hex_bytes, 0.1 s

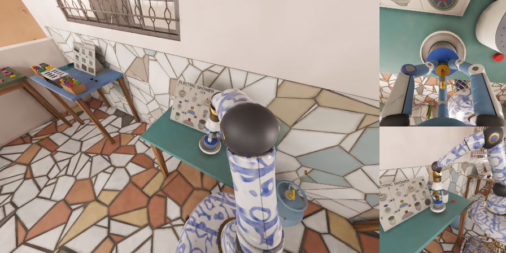R 124 580 436, -1 100 0, 60 0 -80, 23, tips 0 -18 146, 17 10 145, -17 10 146. Base. Camera 1528, 0 75 66, 100 0 0

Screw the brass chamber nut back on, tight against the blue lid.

800800800800800800D228007BA81C85283681C7BC84381D800800800
